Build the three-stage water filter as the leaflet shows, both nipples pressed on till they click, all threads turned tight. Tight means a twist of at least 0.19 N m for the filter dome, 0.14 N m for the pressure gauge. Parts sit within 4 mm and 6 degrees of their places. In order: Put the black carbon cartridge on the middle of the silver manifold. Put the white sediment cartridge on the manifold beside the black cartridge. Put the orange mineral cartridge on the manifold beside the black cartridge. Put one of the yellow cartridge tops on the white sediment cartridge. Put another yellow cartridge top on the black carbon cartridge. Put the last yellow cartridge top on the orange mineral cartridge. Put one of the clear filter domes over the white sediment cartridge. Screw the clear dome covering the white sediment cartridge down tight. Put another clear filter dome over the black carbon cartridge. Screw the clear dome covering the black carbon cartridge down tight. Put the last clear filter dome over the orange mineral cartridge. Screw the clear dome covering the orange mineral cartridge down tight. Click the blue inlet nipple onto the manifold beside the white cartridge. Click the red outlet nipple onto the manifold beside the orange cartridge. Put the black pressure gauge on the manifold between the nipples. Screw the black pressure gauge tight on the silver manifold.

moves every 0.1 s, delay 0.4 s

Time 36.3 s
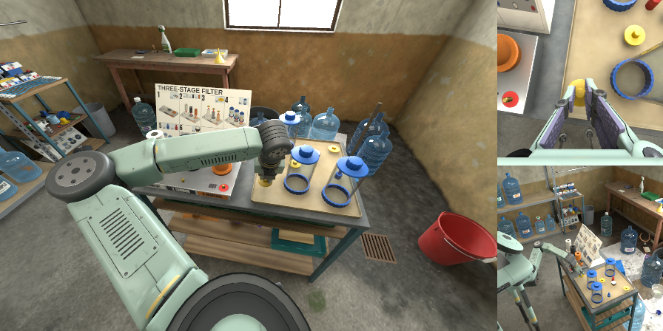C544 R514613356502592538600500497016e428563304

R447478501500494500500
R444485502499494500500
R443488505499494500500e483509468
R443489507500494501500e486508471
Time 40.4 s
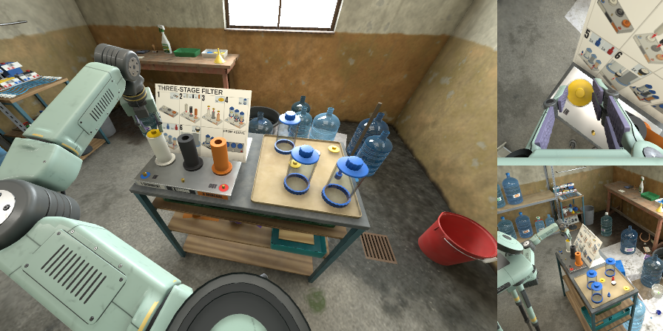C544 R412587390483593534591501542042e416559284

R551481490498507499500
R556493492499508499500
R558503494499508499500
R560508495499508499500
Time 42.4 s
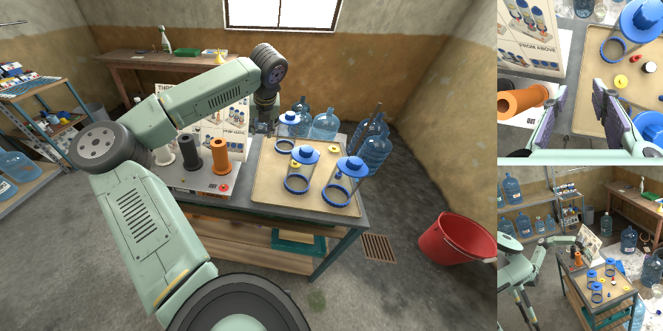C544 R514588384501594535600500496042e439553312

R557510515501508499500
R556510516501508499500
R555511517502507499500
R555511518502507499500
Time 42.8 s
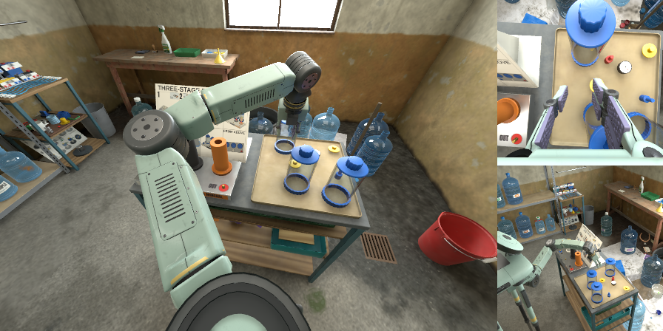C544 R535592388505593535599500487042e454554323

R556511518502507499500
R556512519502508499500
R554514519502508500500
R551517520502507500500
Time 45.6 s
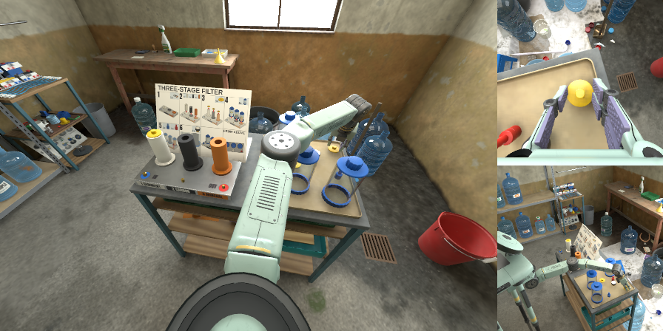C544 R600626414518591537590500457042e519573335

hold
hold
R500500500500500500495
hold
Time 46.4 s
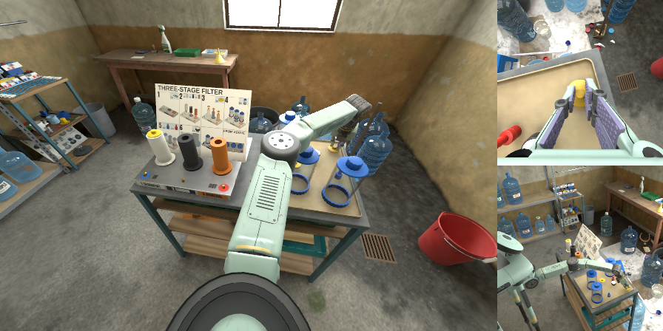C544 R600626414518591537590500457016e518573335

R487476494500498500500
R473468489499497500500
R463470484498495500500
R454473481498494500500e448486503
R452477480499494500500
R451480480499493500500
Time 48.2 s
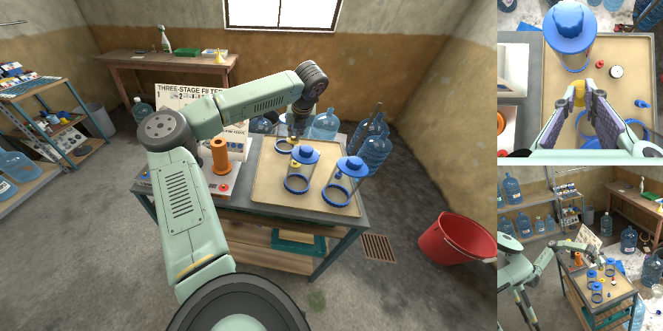C544 R540595390507592539599500483016e457555325

R446482493499493500500
R447482495500493500500
R447481496500493500500
R445481497500493501500
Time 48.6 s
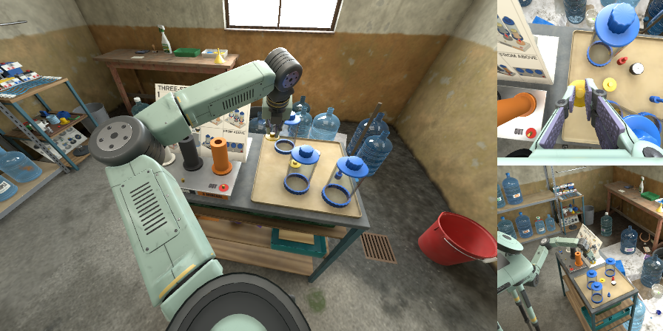C544 R519588386503592539600500492016e442553315

R446481498500493501500
R447482500500493500500
R447482501500493500500
R446483502501493501500e488500481
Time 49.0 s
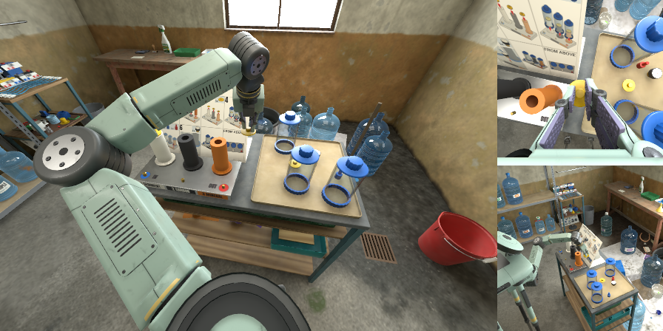C544 R497580383500592539600499502016e431551304

R446485502501494501500
R445492501501493500500
R446501501501492500500
R454517501501493501500
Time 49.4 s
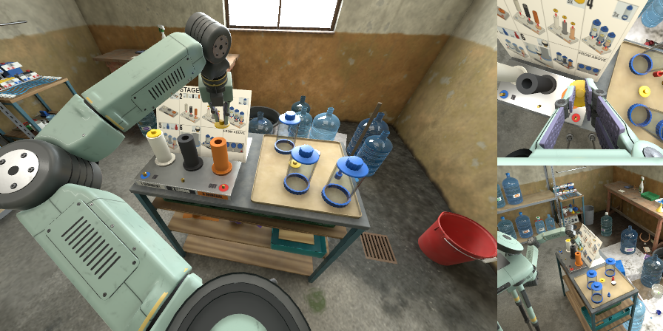C544 R477573383496592539599499511016e425549294

R466529501501495501500
R480533501500496501500
R492526501
R499515500500499500500
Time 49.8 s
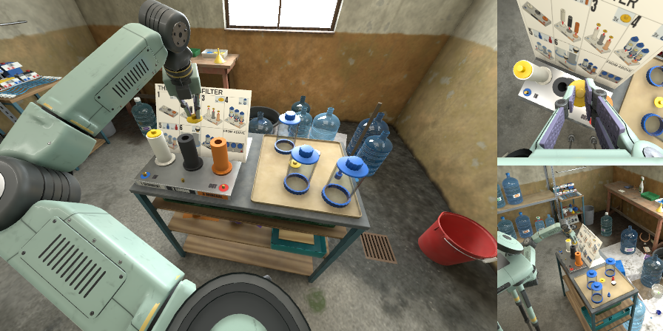C544 R452569384492592539598499522016e420550286

hold
hold
hold
R499506500
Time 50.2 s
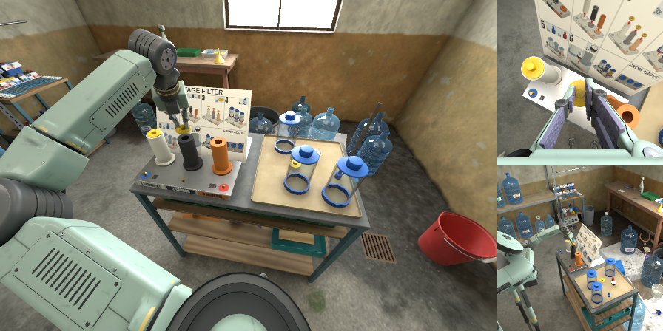C544 R443580384489591539596500527016e416556283

R498512500
R498516500
R500514500
R501508500
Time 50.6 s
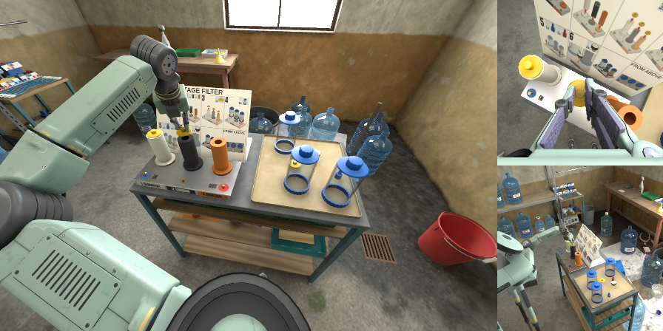C544 R442582384489591539596500528016e416557282

hold
R500500500500500499500
hold
R499500500500500500526
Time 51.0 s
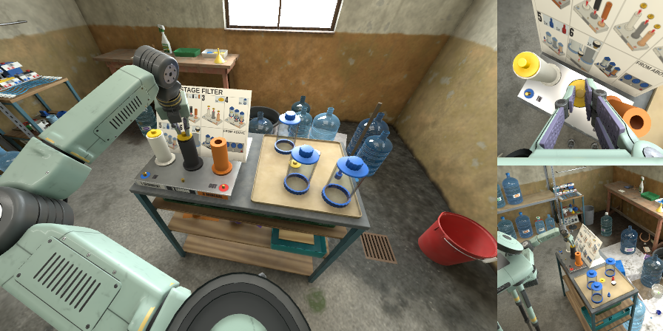C544 R442587384489591539596500527016e415560281

R500499500
R500497500
hold
hold
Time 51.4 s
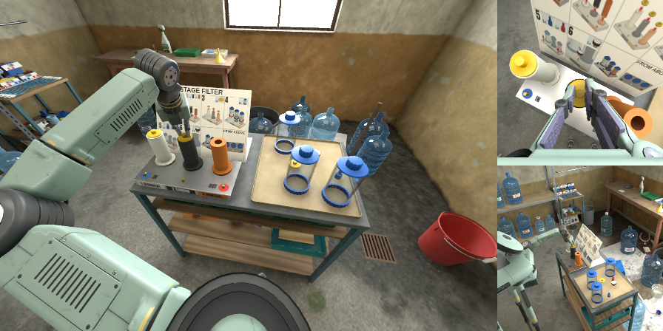C544 R442588384490591539596499527016e415560281

hold
hold
R504487495499504500500
R509474491498508501500
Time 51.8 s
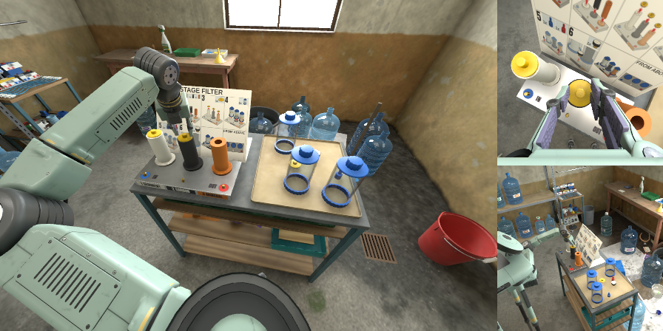C544 R442587384489591539596499527040e415560281

R518468489496513501500
R527475491495517501500
R536486496495520501500e509495517
R541496499495520501500
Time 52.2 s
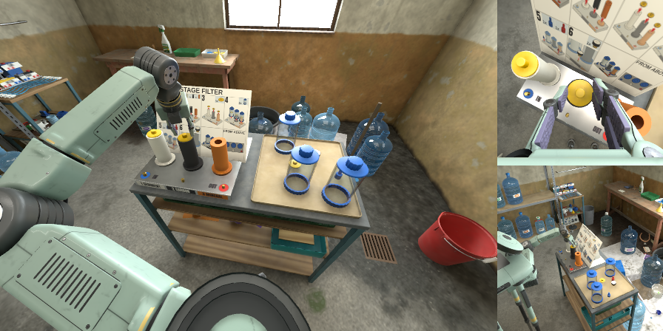C544 R443586384490592539597500526042e415559281

R544506502495520501500
R546512503496520501500
R546516504497520500500
R548517504497520499500
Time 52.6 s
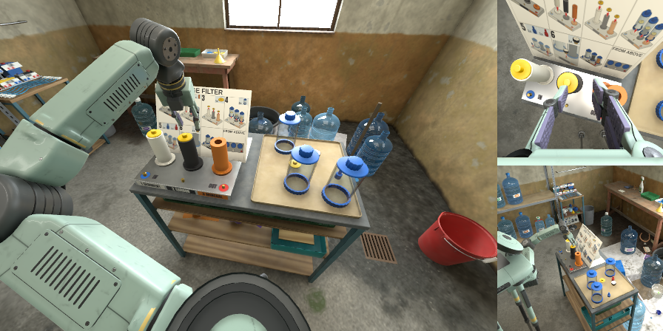C544 R453575380497594535600502504042e418554284

R549517505498520499500
R548517505498520499500
R547517505498520499500
R548517505499520499500
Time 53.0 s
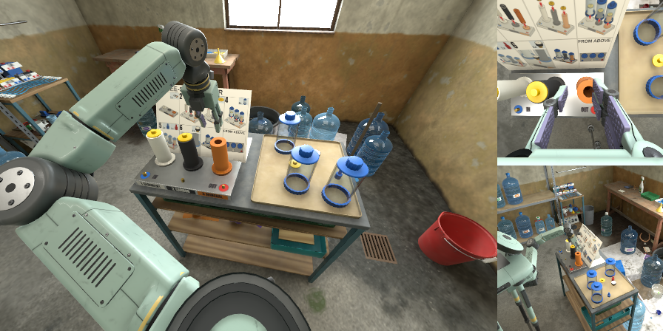C544 R468578381503595530598503479042e422556293

R548517505500520498500
R548517505500520498500
R547517505500520498500e522516525
R547516505500520497500
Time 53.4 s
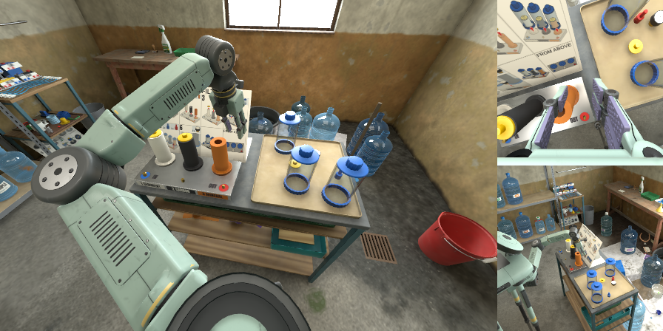C544 R491586383513596524586501449042e429559303

R547517504501520497500
R547518504502520497500
R545520505502520497500
R544523505502520496500
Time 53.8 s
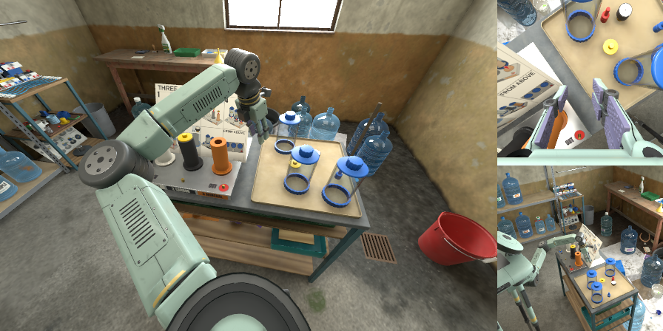C544 R510593385521596518568499427042e437564314

R541528505503519496500
R536531504503517496500
R526530503503514496500
R516525501502510497500
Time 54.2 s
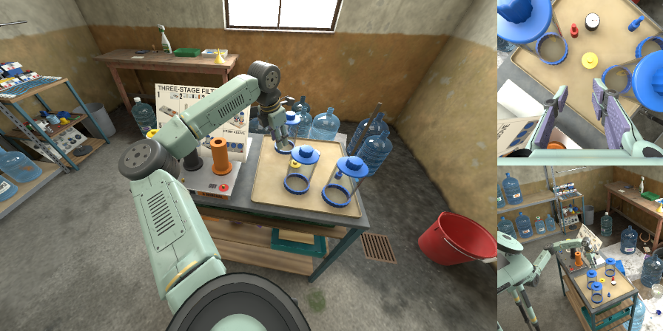C544 R527600386528595513548498412042e447570322

R507513501
hold
R500500500
hold
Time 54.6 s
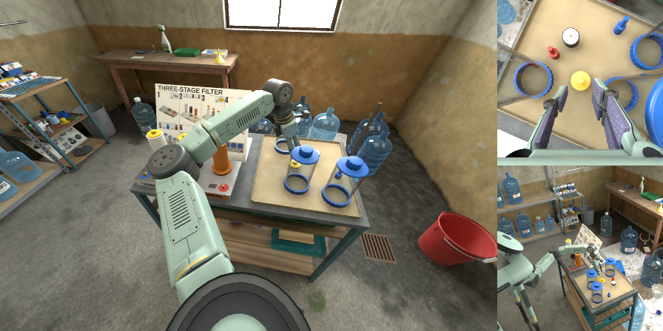C544 R544613388537593507521499402042e455578327

R500502500
R504512501500501500500
R507523502
R508526502
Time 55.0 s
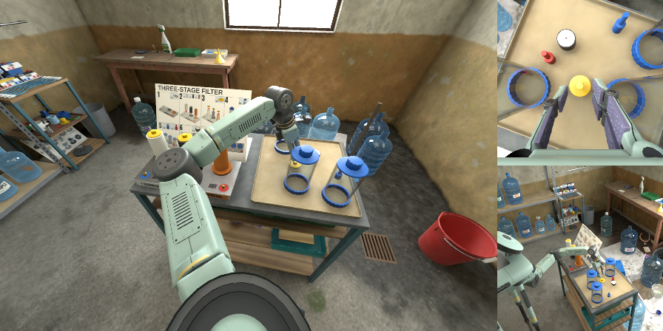C544 R546616388538592507517500401042e456581328

R507522501
R504512500
hold
hold
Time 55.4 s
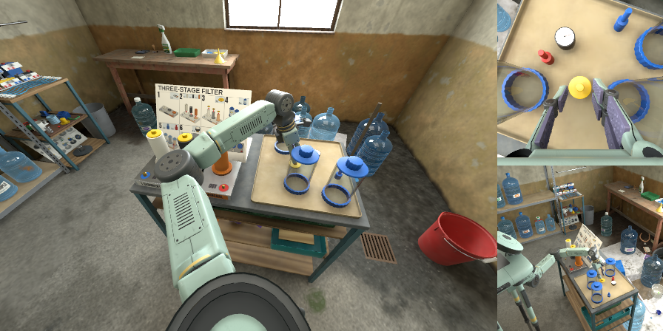C544 R547621389538592506516500401042e457583328

R500500500500500500471
hold
hold
hold
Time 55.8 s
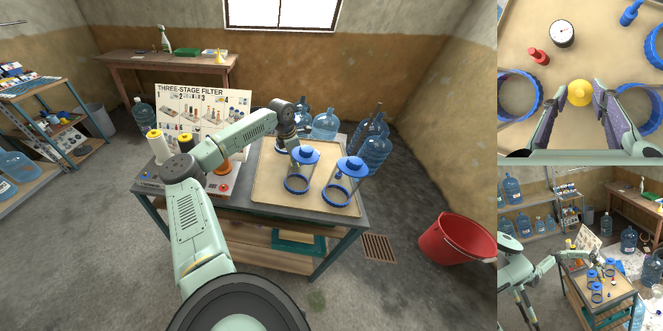C544 R549627389538592506516500401042e458586328

hold
hold
hold
hold
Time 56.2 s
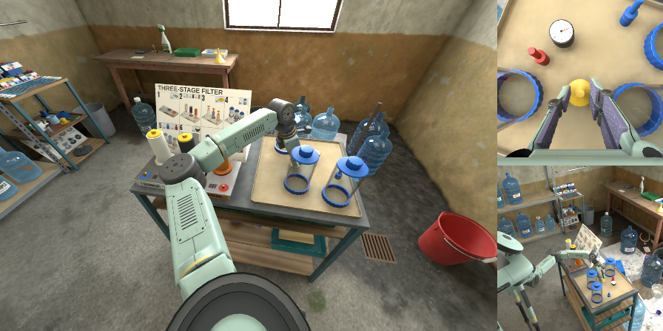C544 R549627389538592506516500401028e458586328

R500500500500500500495
hold
hold
hold
hold
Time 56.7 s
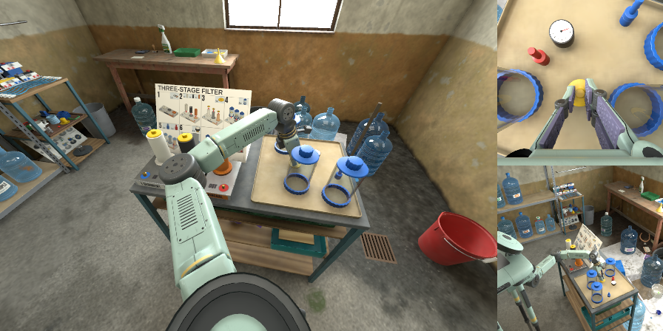C544 R549627389538592506516500401016e458586328

R498486500500497500500
R494472499499493501500
R485460498498488503500
R476460497497484504500e489477495
R469462496498482503500
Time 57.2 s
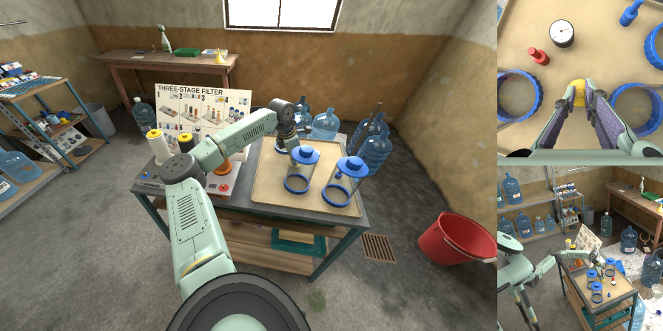C544 R549627389538592506516500401016e458586328

R465468494498481503500
R462474494498480503500
R462478494498480503500
R461479495499481503500
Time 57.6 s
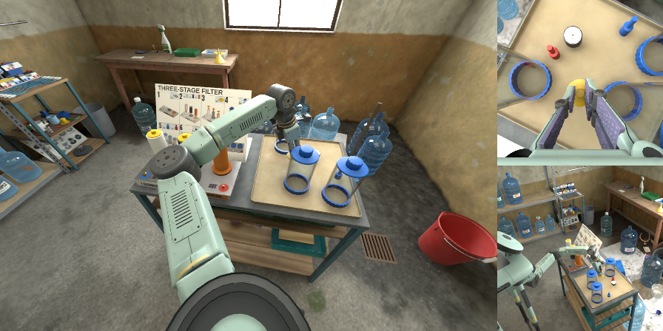C544 R544613388534593510531499405016e455578327

R460479495499481502500
R461480494499481502500
R461480494500481502500
R461480494501480501500
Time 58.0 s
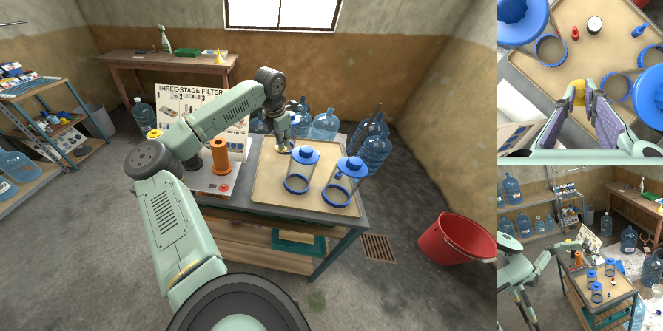C544 R531603386528595516553498415016e446570321

R460480494501480501500
R461480494501481501500
R461479494501481500500
R460480494502480500500
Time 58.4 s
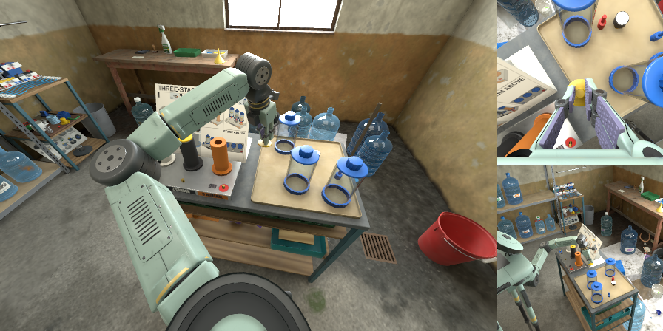C544 R513593384519596522576500435016e437564314

R461481494502481500500
R463484495503481500500e488493480
R465488495503481499500
R469495495503482499500
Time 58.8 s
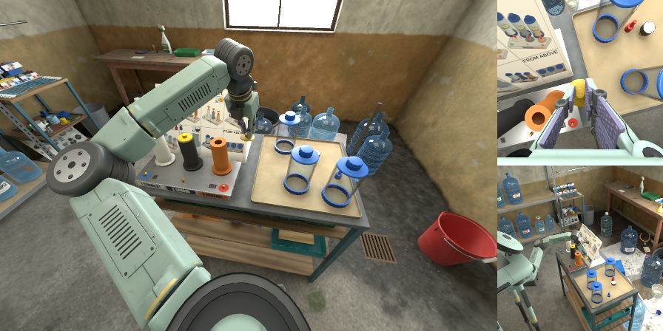C544 R497585381511595528591501459016e429558304

R473503496503483499500
R482511498503486499500
R490515499503490499500
R496511500501494500500
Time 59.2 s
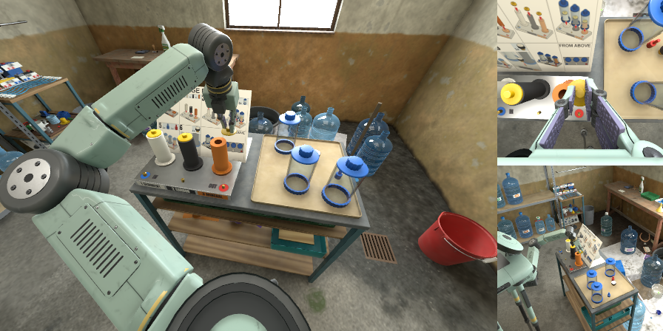C544 R481578379504594534599501486016e424555295

hold
R500500500500500500500
hold
hold
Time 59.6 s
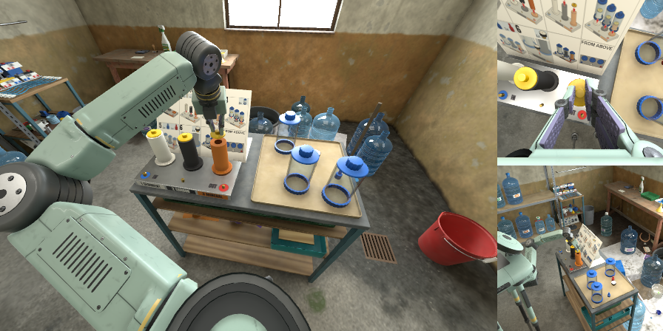C544 R474580378498593538600500504016e420556290

R501506500
R501513500501500501500
R500516500
R500514499
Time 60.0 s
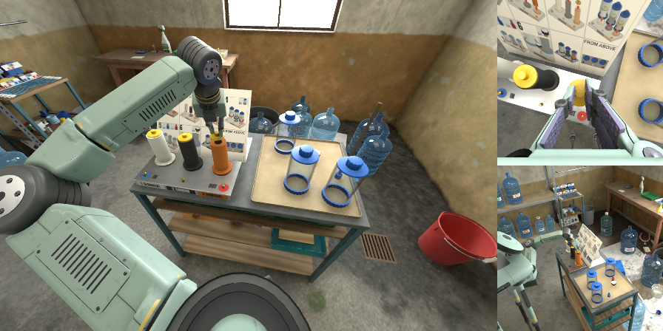C544 R473582378497592539600500507016e420556289

R500507499
R500503500
hold
hold
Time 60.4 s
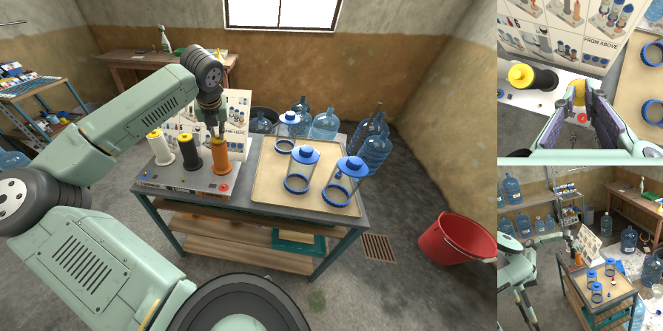C544 R473586378496592540600501507016e419558289

R500499500500500500526
R500498500
hold
R500499500
hold
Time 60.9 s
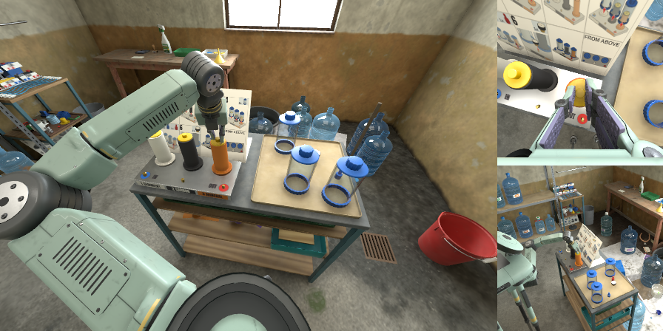C544 R473588378496592539600501507016e419559289

hold
hold
R506488498501501500500
R515478495503503499500
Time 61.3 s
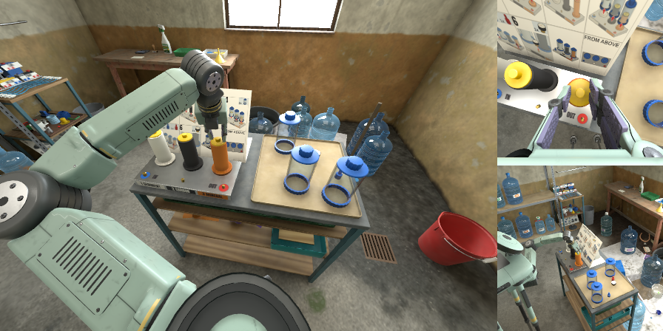C544 R473588378496592539600501507031e419559289

R530475490505505498500
R542481486507507498500
R550487483508508498500
R553492482509508498524e505499509
